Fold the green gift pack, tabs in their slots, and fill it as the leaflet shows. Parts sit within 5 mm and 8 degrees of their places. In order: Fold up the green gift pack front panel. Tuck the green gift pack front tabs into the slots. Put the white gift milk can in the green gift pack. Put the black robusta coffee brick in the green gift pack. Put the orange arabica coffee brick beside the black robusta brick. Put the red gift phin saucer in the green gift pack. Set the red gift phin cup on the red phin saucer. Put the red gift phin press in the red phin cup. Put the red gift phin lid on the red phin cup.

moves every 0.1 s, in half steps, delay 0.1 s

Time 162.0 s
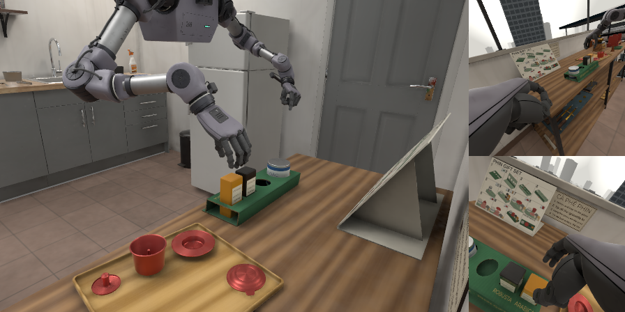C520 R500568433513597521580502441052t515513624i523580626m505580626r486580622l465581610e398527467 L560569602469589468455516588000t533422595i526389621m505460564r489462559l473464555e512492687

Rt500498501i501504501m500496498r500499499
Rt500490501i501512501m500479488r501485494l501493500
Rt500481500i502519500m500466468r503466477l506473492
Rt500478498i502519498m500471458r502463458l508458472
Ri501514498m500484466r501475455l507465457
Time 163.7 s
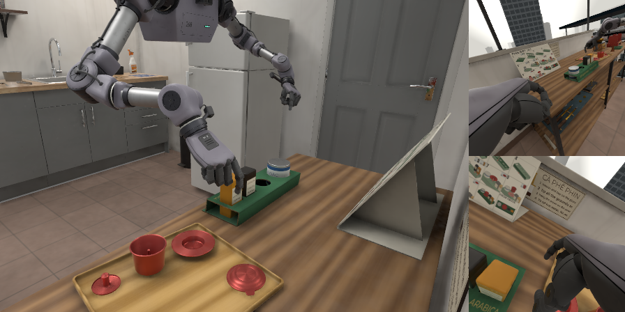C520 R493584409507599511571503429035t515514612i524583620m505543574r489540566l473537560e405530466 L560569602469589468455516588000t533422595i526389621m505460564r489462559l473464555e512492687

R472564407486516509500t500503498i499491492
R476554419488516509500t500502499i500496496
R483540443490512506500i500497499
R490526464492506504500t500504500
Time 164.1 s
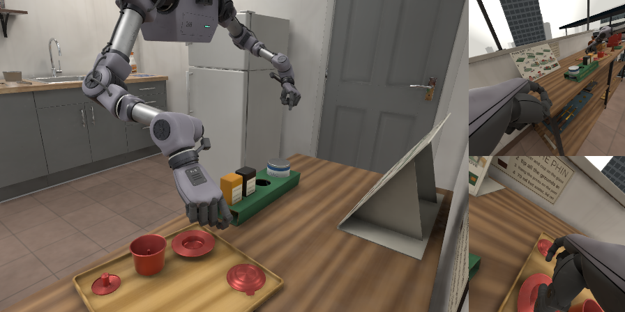C520 R487595392502600503563501422026t515518609i523574610m505543574r489540566l473537560e413532465 L560569602469589468455516588000t533422595i526389621m505460564r489462559l473464555e512492687

R495514482496504502500t501505499i500496499m500500498r500500498l500500498
Rt500501500i500499500m500501500r500500499l500500499
Rt500499500m500500501l500500501
Rm500500501r500500501l500500501
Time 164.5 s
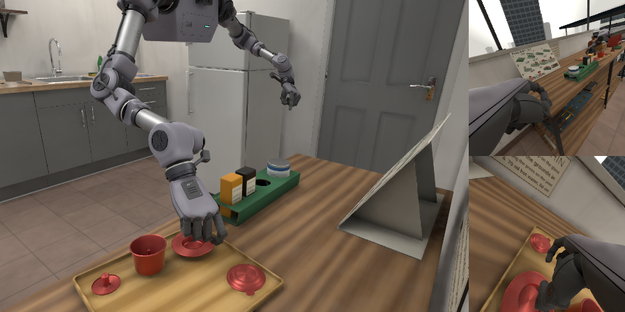C520 R486599387500600500560500420020t516523608i523571609m505544573r489540565l473538558e417533465 L560569602469589468455516588000t533422595i526389621m505460564r489462559l473464555e512492687

R500502500
R500514500
R500530502
R500540504
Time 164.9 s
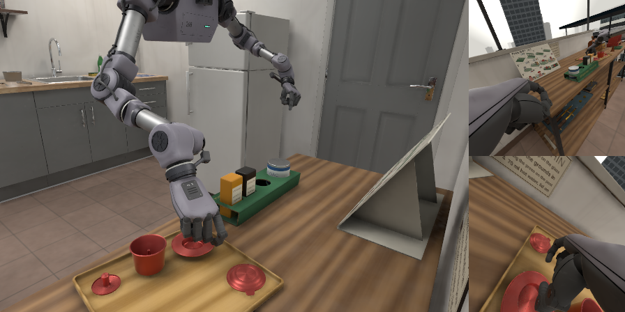C520 R486600387500600500560500420023t515520608i523572609m505544574r489540566l473538560e418533465 L560569602469589468455516588000t533422595i526389621m505460564r489462559l473464555e512492687

R500538502t500502500i500499500
R500524500t500506500i500495500
Rt500509500i499492500
R500502498t500510500i499489500
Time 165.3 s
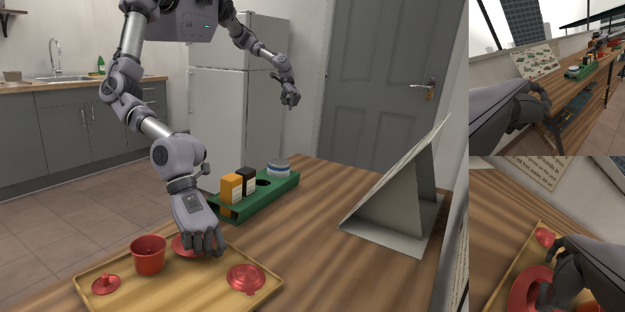C520 R486608387500600500560500420018t515524608i523570609m505544574r489540566l473538559e422535467 L560569602469589468455516588000t533422595i526389621m505460564r489462559l473464555e512492687

R500500498i499489500
Rt500501500i500499500
Rt501497498i500497497m500500499r500500499l500500499
Rt501498498m500500497r500501498l500500498
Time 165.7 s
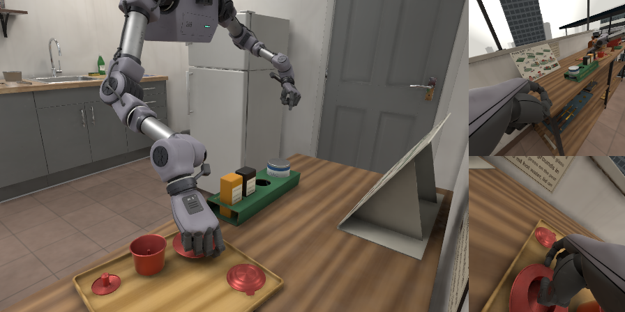C520 R486607387500600500560500420010t515528609i522563611m505544574r489540566l473538559e422535467 L560569602469589468455516588000t533422595i526389621m505460564r489462559l473464555e512492687

Rt501502499i500494498r500500497
Ri500496500m500500497r500500497l500500498
Rr500500498l500501498
Rt500504499m500500498
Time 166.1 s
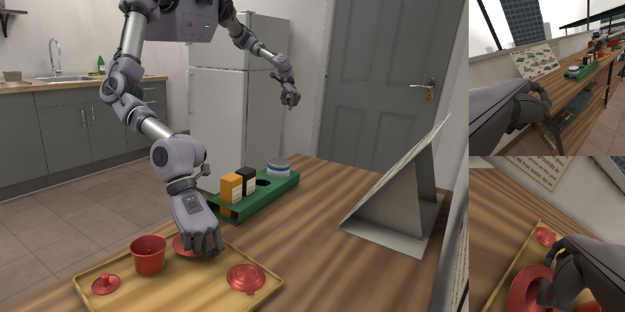C520 R486608387500600500560500420011t516527608i522561609m505544571r489540563l473538557e422535467 L560569602469589468455516588000t533422595i526389621m505460564r489462559l473464555e512492687

hold
hold
R500496500
R500486500
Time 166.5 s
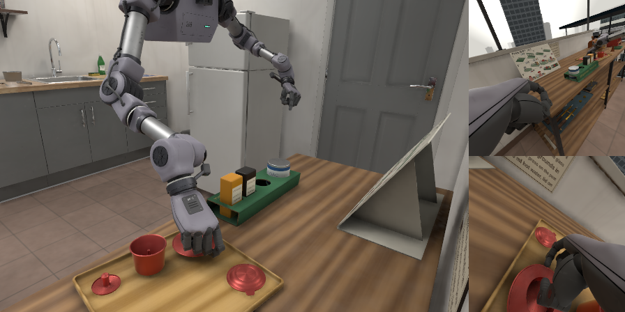C520 R486608387500600500560500420011t515527608i522562610m505544569r489540562l473538556e422535467 L560569602469589468455516588000t533422595i526389621m505460564r489462559l473464555e512492687

R500464500
R500444500
R502422504500498500500
R507410512500496500500
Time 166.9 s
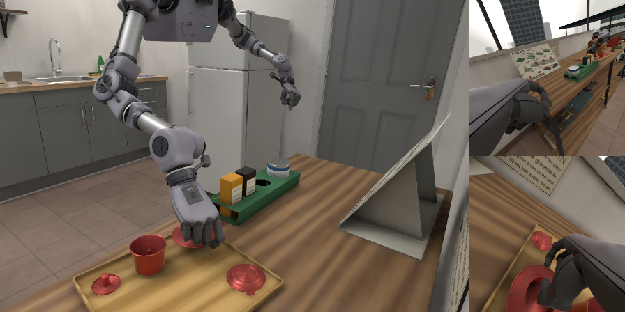C520 R486598387500600500560500420011t515527608i522562610m505544569r489540562l473538556e415532464 L560569602469589468455516588000t533422595i526389621m505460564r489462559l473464555e512492686

R519414531500490500500
R535426554500484500500
R550448580502476500500
R559468595502472500500
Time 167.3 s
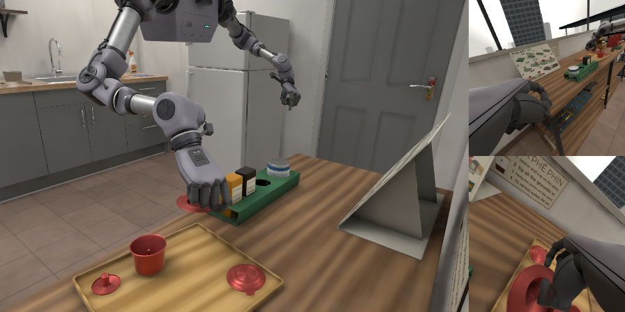C520 R490582394500600499565499424011t515527608i522562610m505544569r489540562l473538556e409529462 L560569602469589467455516588000t533422595i526389621m505460564r489462559l473464555e512492686

R565474605502468500500
R567476609502468500500
R567476607500468500500
R567476609500468500500
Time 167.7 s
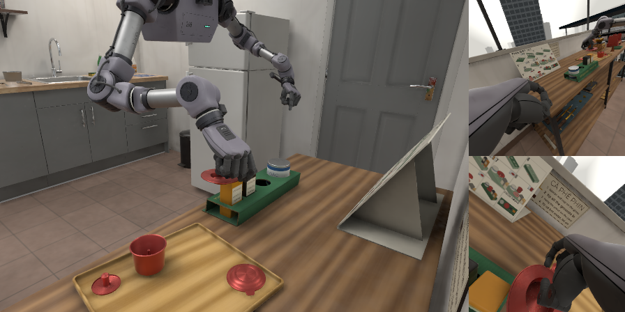C520 R503576415500600500580500440011t515527608i522562610m505544569r489540562l473538556e414536471 L560569602469589468455516588000t533422595i526389621m505460564r489462559l473464555e512492687

R567476609502468500500
R565478605502468500500
R567476605502468500500
R565480603502468500500
